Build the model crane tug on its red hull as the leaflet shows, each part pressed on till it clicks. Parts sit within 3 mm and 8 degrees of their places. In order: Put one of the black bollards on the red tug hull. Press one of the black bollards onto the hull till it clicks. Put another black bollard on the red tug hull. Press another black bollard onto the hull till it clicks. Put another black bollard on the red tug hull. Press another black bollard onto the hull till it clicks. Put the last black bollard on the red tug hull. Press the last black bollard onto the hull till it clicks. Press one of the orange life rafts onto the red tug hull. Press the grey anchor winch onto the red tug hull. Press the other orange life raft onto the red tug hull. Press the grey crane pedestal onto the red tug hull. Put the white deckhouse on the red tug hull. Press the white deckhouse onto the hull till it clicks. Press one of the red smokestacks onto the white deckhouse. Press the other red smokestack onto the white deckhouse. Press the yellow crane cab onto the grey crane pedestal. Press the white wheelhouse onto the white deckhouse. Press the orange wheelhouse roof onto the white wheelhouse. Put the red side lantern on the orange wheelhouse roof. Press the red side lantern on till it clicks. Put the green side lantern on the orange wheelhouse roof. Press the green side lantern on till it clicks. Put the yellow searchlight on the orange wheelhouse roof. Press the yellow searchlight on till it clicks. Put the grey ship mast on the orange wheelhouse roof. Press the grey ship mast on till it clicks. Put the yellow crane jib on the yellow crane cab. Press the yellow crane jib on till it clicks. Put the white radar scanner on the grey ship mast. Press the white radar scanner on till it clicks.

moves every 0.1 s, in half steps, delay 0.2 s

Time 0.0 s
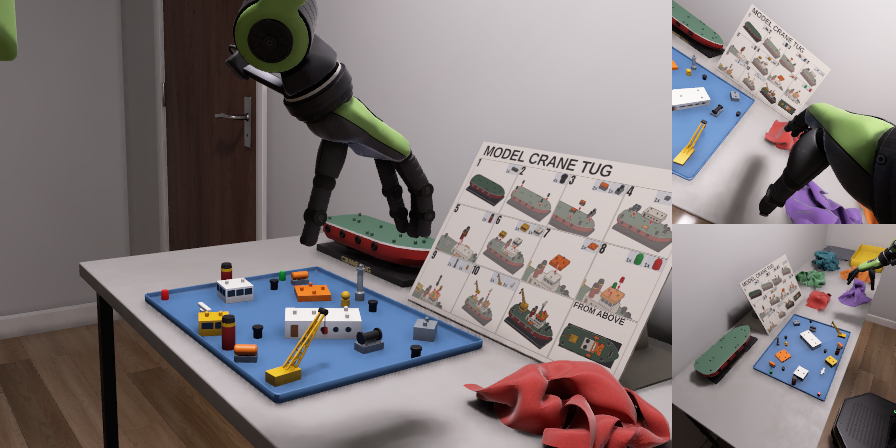C512 R507538433500600500585500552096t515488623i521606624m504606625r487607622e500426387

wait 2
Ri501500500r500489501
Ri502500500m501500500r500458494
Rm502500500r502436467
Rm502500500r503448447
Ri501500500r502477457
Rr501496478
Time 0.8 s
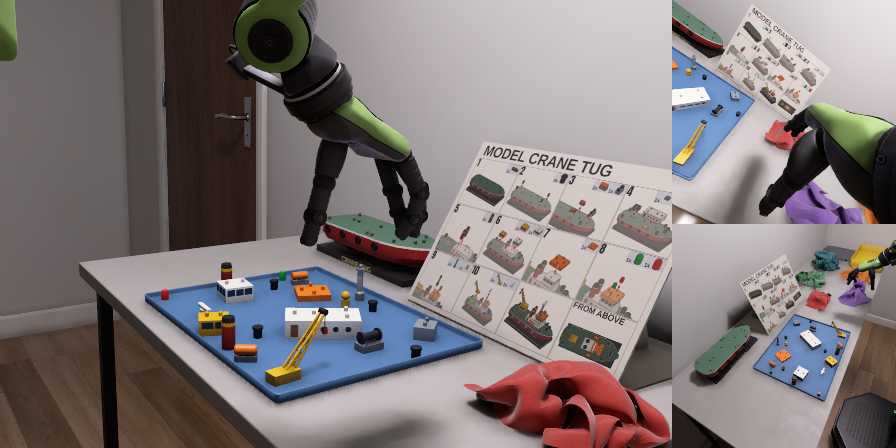C512 R507538433500600500585500552096t515488623i523605624m505606625r488564614e500426387

Rr500499493
Rr500500495
Rr500501496 E491499
E467497
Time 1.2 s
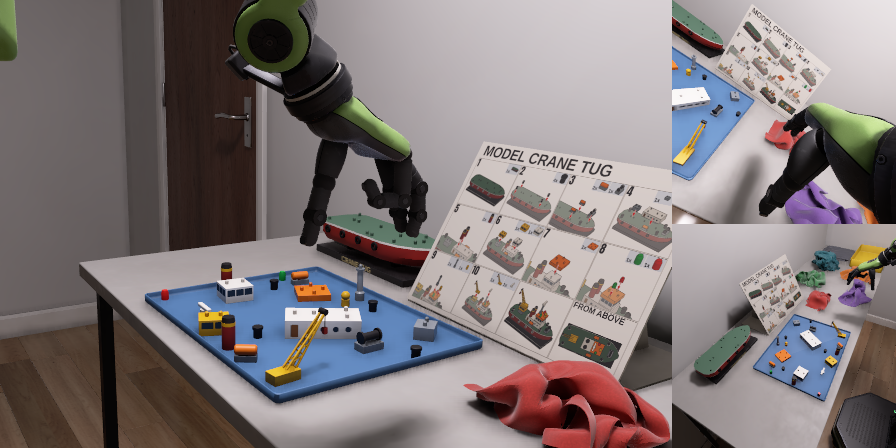C512 R507538433500600500585500552096t515488623i524605624m506606625r490539570e500426387

E434494
E400491
E375488
E363487
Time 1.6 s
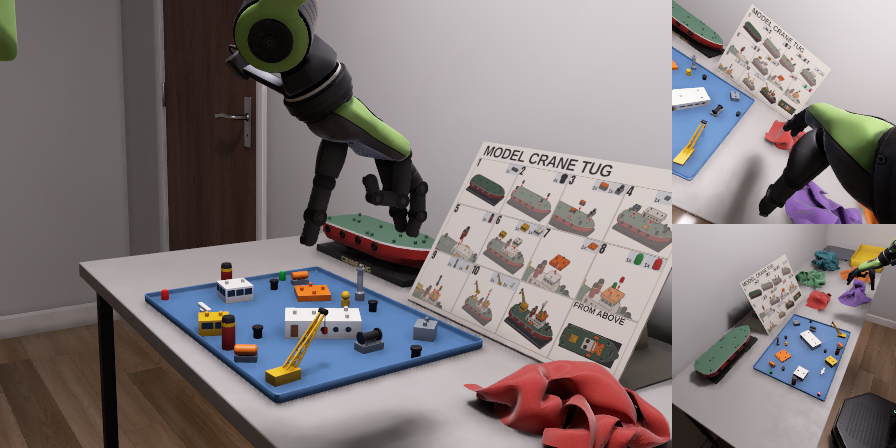C512 R507538433500600500585500552096t515488623i524605624m506606625r490540566e500426387

E366488
E384489
E415492
hold
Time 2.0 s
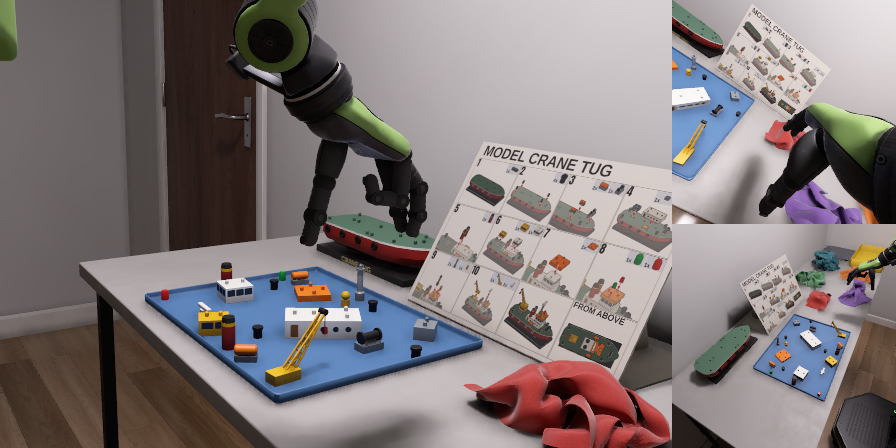C512 R507538433500600500585500552096t515488623i524605624m506606625r490540566e500426387

hold
hold
hold
hold
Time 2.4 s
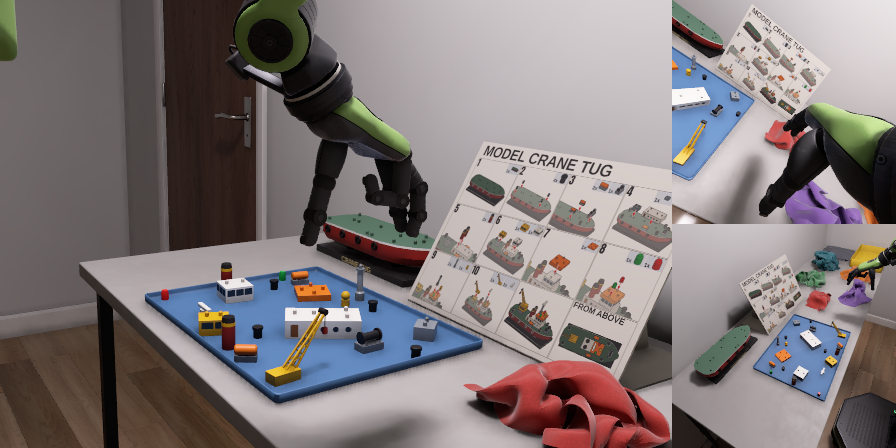C512 R507538433500600500585500552096t515488623i524605624m506606625r490540566e500426387

hold
hold
R486506482501500502500t500506501i500490501m500493500
R471516464504498505500t500512501i500485501m500488500
R459528449505500507500t500512501i500486500m500488500
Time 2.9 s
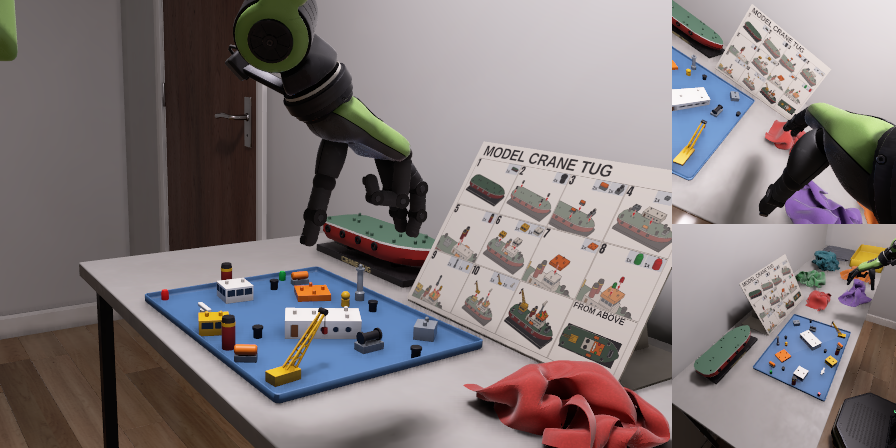C512 R507538433500600500585500552096t515488623i524605624m506606625r490540566e500426387

R453536445505502507500t500513500i500489500m500488500
R451540450504504505500t500512500i500488500m500488500
R451542457504506505500t500513500i500487500m500488500
R448544460504506505500t500513500i500488500m500488500
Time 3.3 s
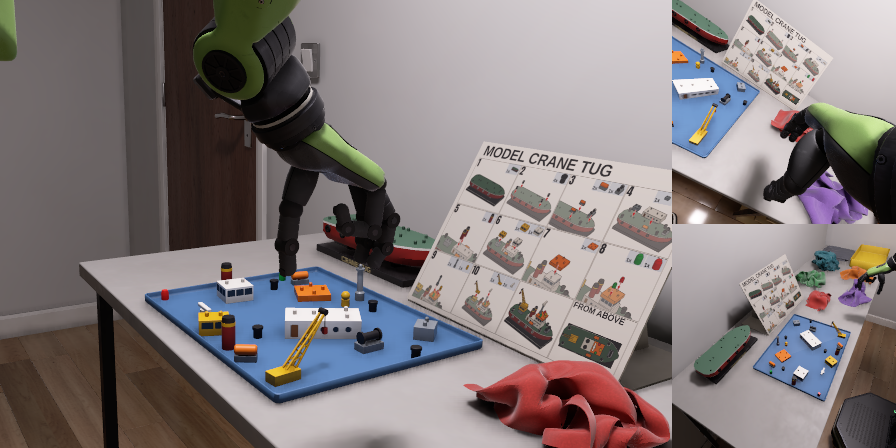C512 R497545422495600504586502551066t515505624i524585625m506589625r490540566e490445356

R445546463504506505500t500511500i500488500m500488500
R437546471505504507500t500510500i500489500m500488500
R432544479505502507500t500509500i500495500m500488500
R437534488504502505500t500509500i500496500m500495500
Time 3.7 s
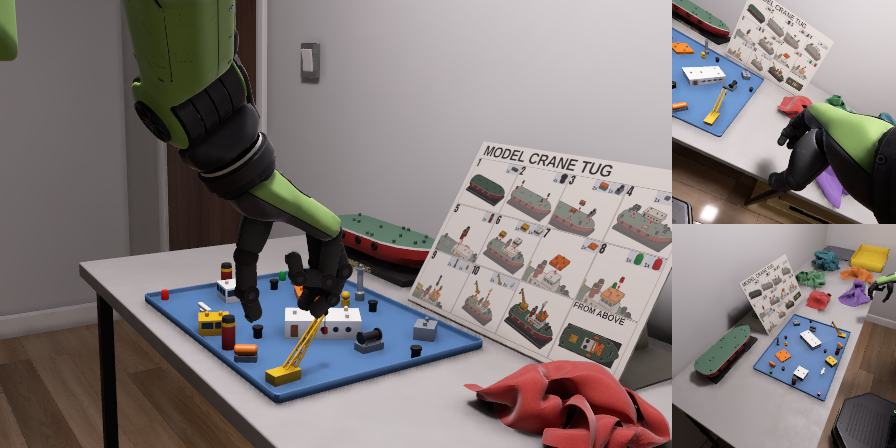C512 R487553415493599507588503548040t515518624i524571626m506575625r490540566e474461339

R448522492501504502500t500503500m500496500
R471510496499504503500t500503500
R490502497t501506499i500496499m500495499r500500499
Rt500502500i500500499m500499500r500499500
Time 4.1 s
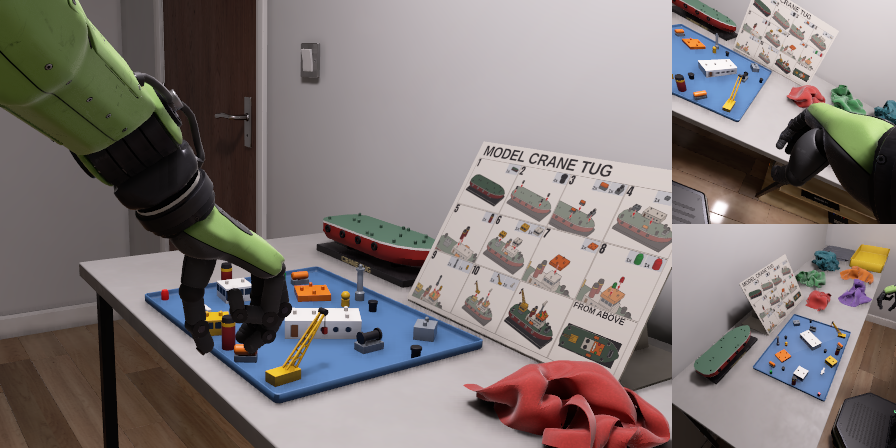C512 R475560412490599509589505546025t515526624i524566626m506567625r490540566e450478330

Ri500501500r500500501
Rr500500501
B501500506
R498500501 B503500516
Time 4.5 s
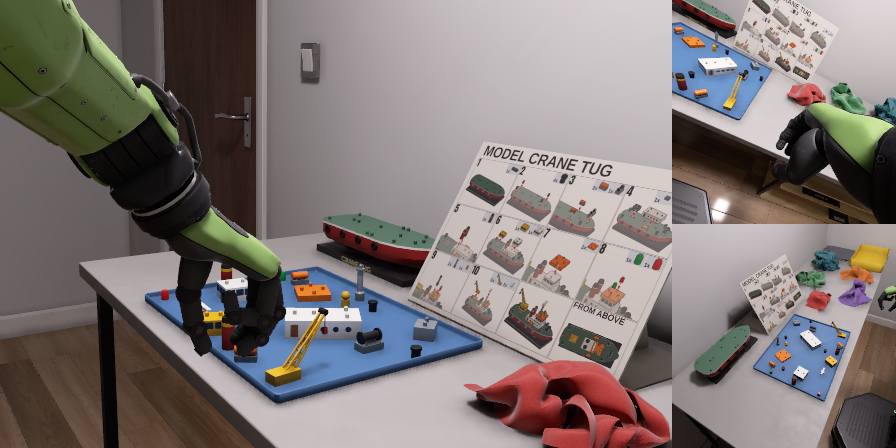C512 R475560412489599509589506546021t515529624i524565625m506565625r490540566e449478329

B505500528
B507500539
B509500550
B511501559
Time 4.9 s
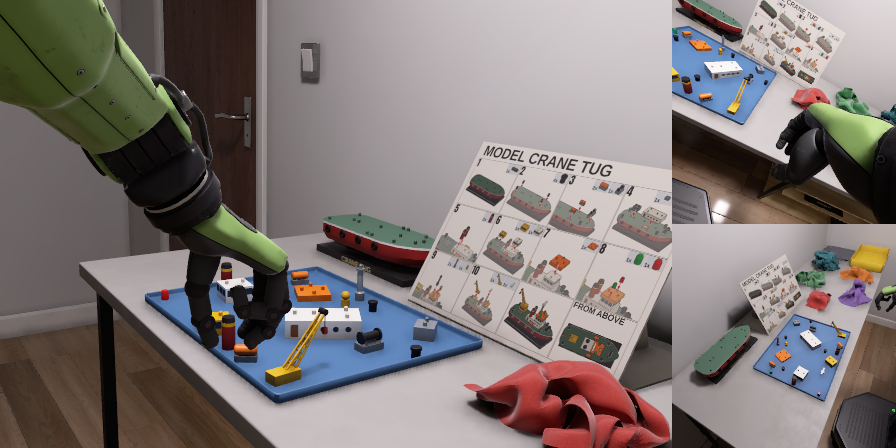C512 R477560417489599508586505551022t515528624i524566625m506565625r490540566e454479333

R501498502 B512501568
B513501573
B514501577
B515501580
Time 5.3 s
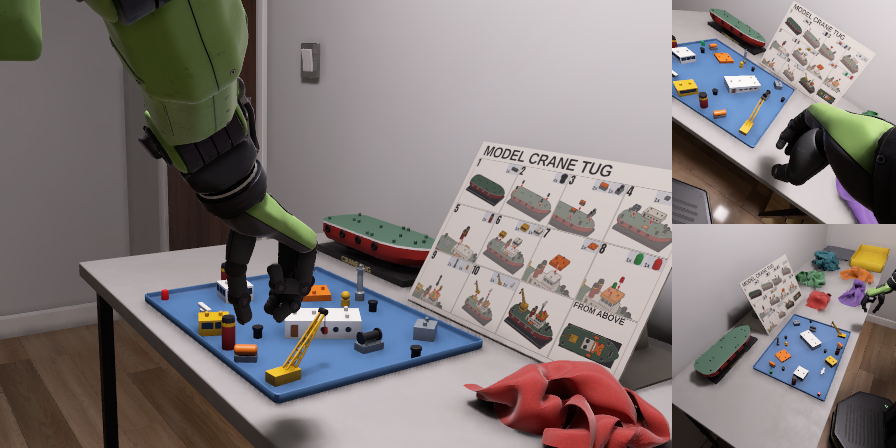C512 R483559437487599506576506565022t515528624i524566625m506565625r490540566e474478348

B515501582
R498500502500498498500 B515501582
B515501580
R498500500500500500500 B514501576
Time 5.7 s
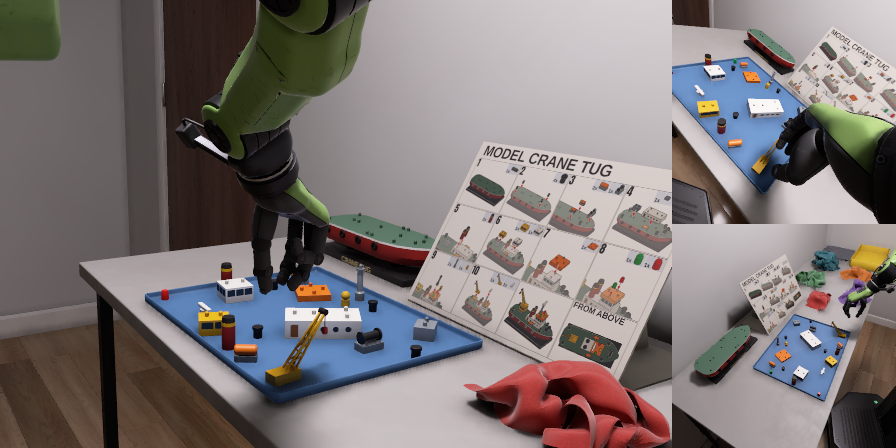C512 R484559463486599503558506581022t515528624i524566625m506565625r490540566e497478374

B513501570
R500500500 B512501563
B510501554
B508500544
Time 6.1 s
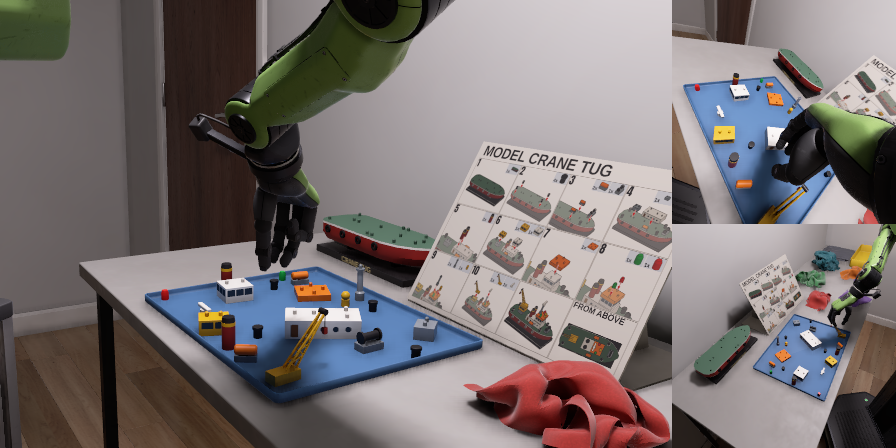C512 R481560487486599500539505592022t515528624i524566625m506565625r490540566e512479403

B506500533
B504500522
B502500511
hold
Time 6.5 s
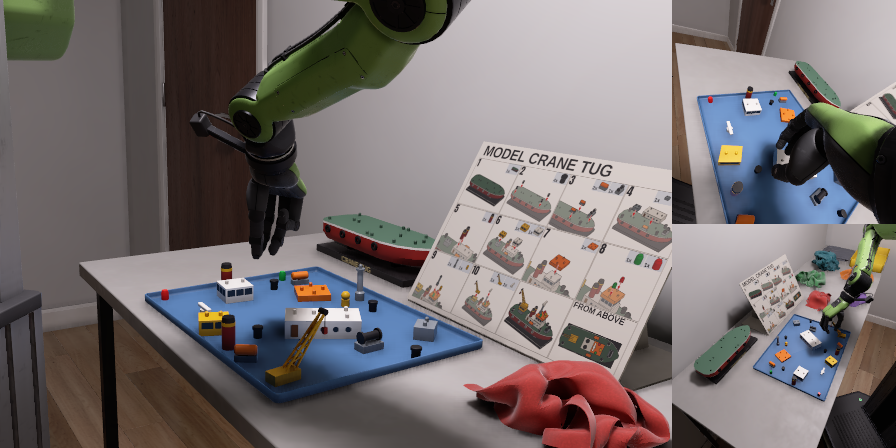C512 R476560499486599498528505596022t515528624i524566625m506565625r490540566e518478422

hold
R499518497504502500500 B500500500
R498534499510502498500
R496542498512506494500
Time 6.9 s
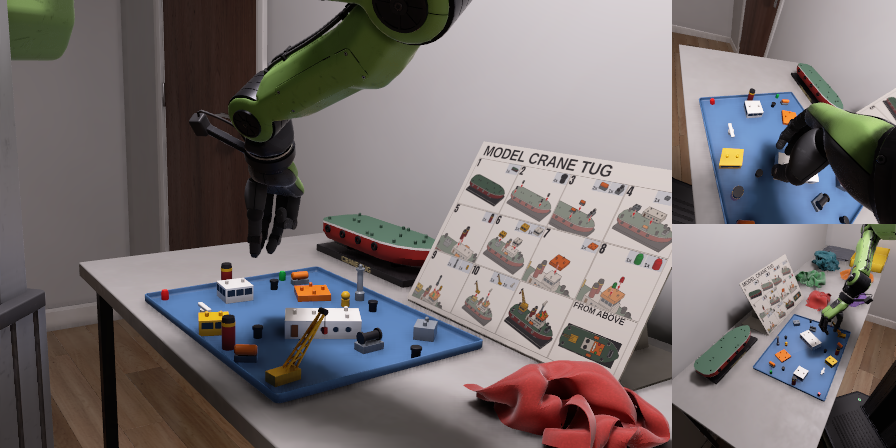C512 R476560500487599499527505596022t515528624i524566625m506565625r490540566e518478425

R494540499509508491500
R492544503503508488500
R494550508500508487500
R494564508494506488500
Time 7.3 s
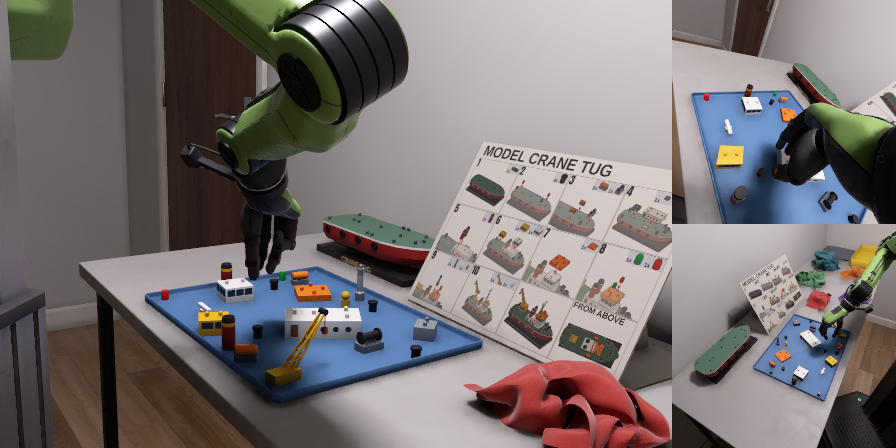C512 R475568500491599506531497595022t515528624i524566625m506565625r490540566e500496410

R495576506494504490500
R496570505494502495500
R496556503495500496500
R499540502
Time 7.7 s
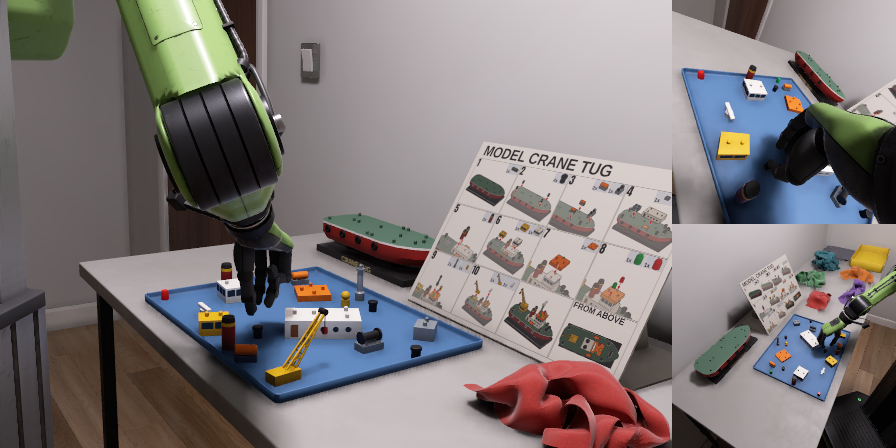C512 R474584502499600502535498594022t515528624i524566625m506565625r490540566e472517406

R500528500496500498500
R500514500498500499500
hold
hold
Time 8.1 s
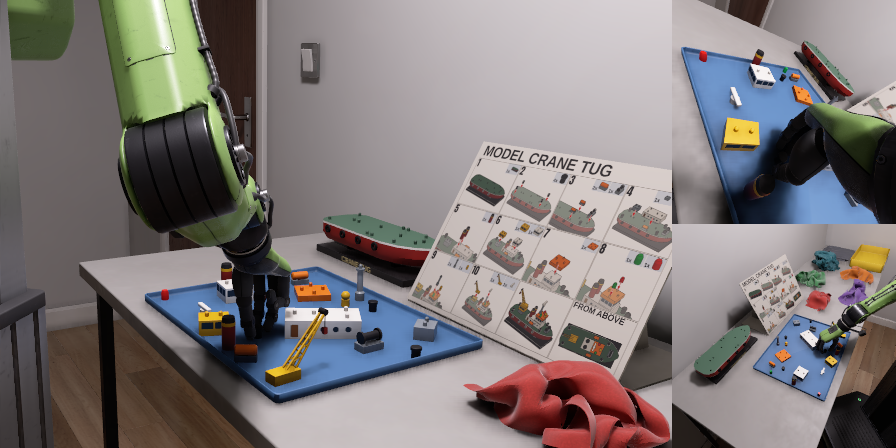C512 R474590502500600500534500594022t515528624i524566625m506565625r490540566e467520408

hold
Rt500506500i500495500m500495500
hold
Ri500495500m500495500
Rt500505500i500495500m500495500
Rt500504500i500495500m500495500
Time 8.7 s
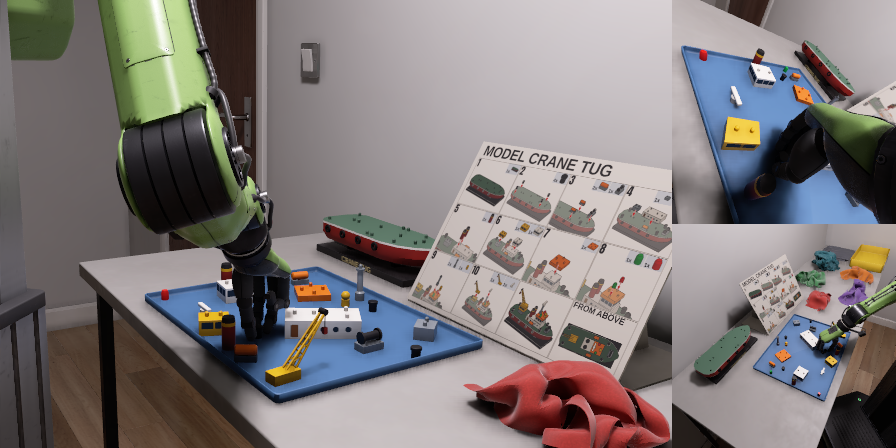C512 R474590502500600500534500594015t515532625i524562625m506562626r490540566e467520408

Rt500505500i500495500m500494500
Rt500500499i500494500m500499500
Rt500505498i499498499m500498498r500500499
Rt501510496i499497498m500496497r500500497
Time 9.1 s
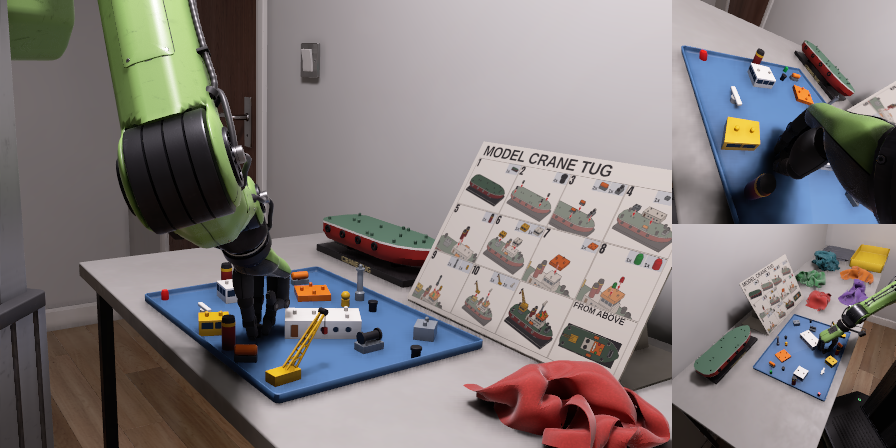C512 R474590502500600500534500594007t515535625i524557626m506557626r490540566e467520408

Rt501511497i499499498
R502486501t501508498m500497499r500500497
R504464502t500506499i499497499r500500497
R510444516502500496500
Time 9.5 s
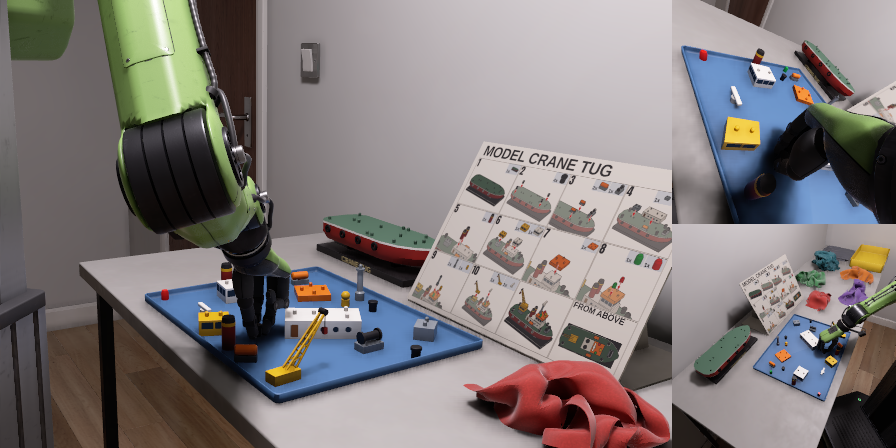C512 R474590502500600500534500594005t516537624i524557625m506557625r490540564e468520408

R520436541503502495500t500506498r500500497
R531440564506506492500t500507498r500500497
R539454581509508491500m500496498
R546468589509510491500r500501498
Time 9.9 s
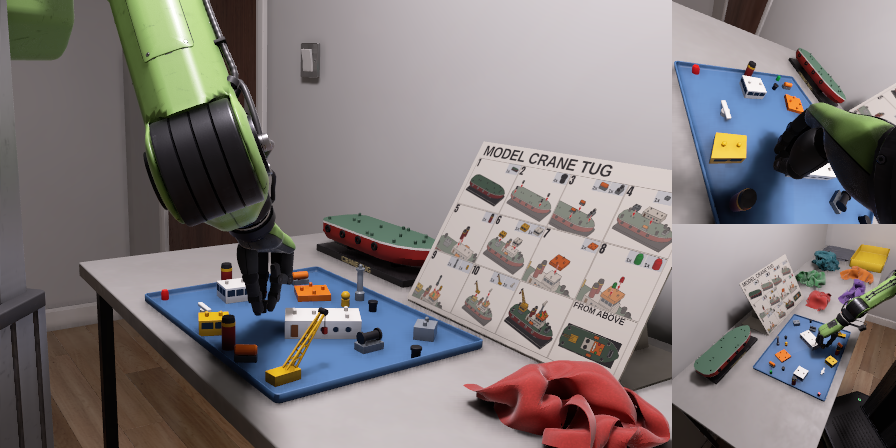C512 R477580506502600501535498594005t515537624i524557625m506557625r490540561e474519410

R550474590508514493500t500507498
R554476590507514495500r500501499
R557478589507514495500t500508498i499496499r500501499
R560480589504514495500
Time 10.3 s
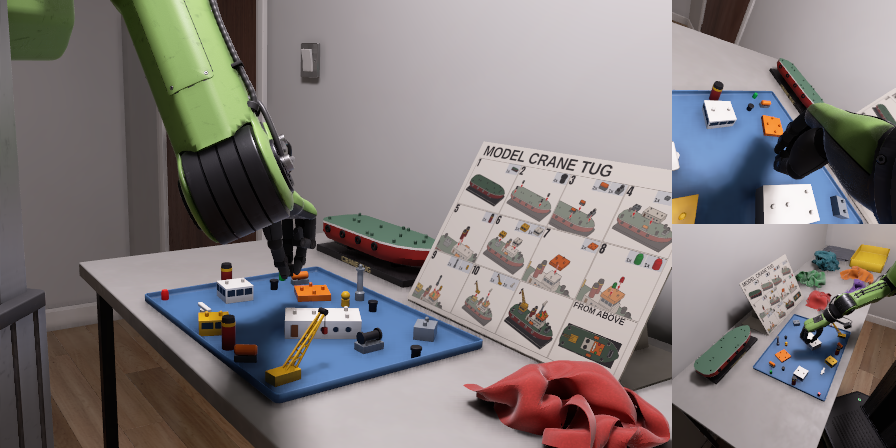C512 R486573523508599506541491591005t515537624i524557625m506557625r490541558e477526424

R560480589502516496500t500509497m500496498r500501499
R560480589501516498500r500501499
R560480589500518500500i499495498
R559482590496518503500m500495498r500501499
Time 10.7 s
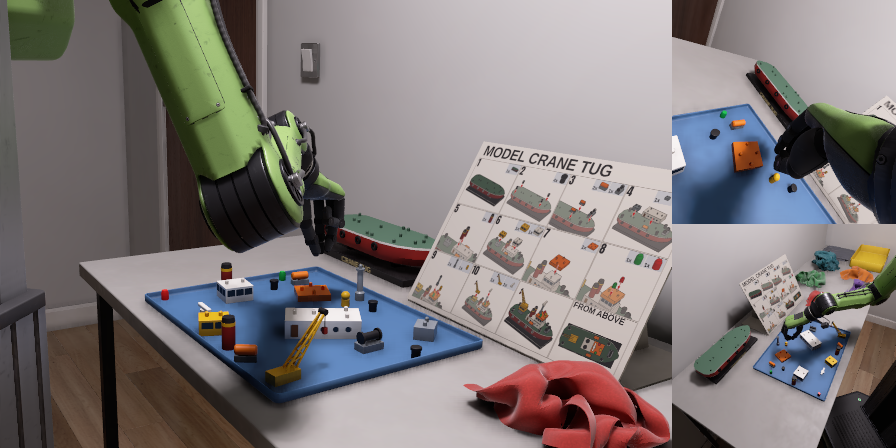C512 R497569542512599508551487585005t515537624i523557625m506557625r490542557e479533443

R558484592496518505500
R553488592494516508500
R548494590491514509500
R538504578493510510500
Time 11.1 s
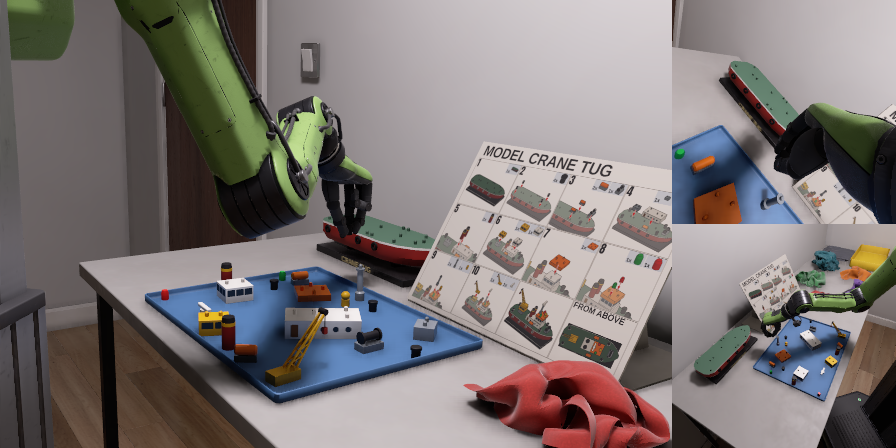C512 R509565561511599505561489578005t515537624i523557625m507557625r490543556e480534467

R527518560496506509500
R515520534
R507510512
R502502501
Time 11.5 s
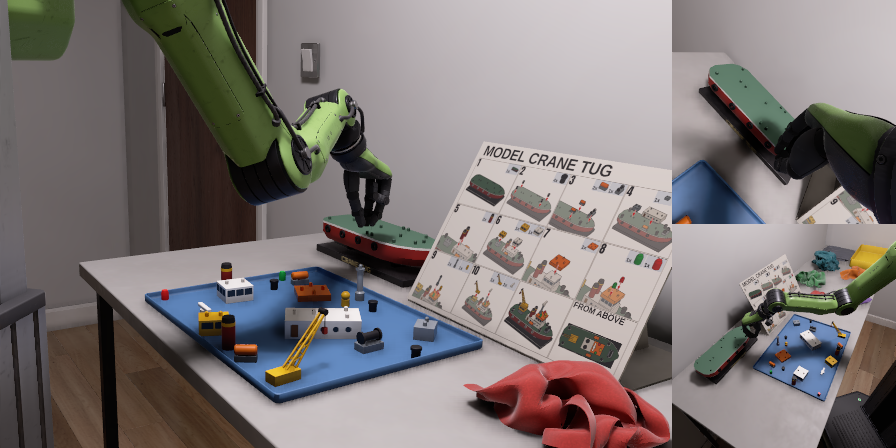C512 R517567578504600499568498573005t515537624i523557625m507557625r490543556e480529489

hold
hold
R500496500
R500482500e500482500
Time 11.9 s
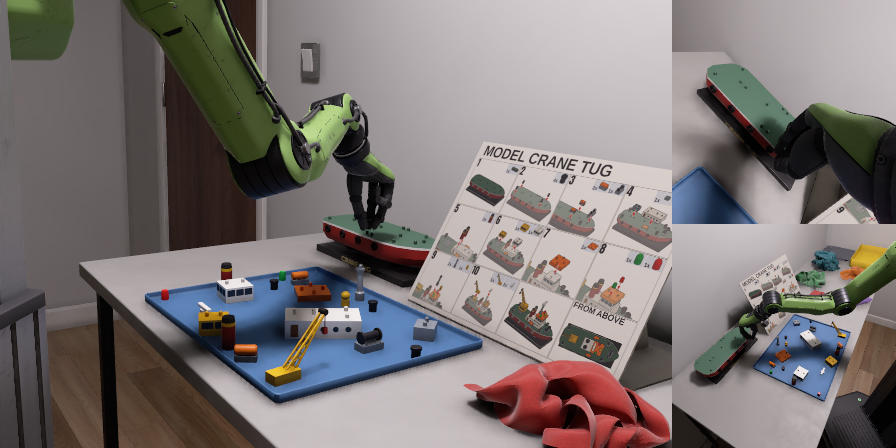C512 R517568579503600499568499573005t515537624i523557625m507557625r490543556e480528491

R500464500e500464500
R498452499e500454500
R498448499e500454500
R500450500e502454501
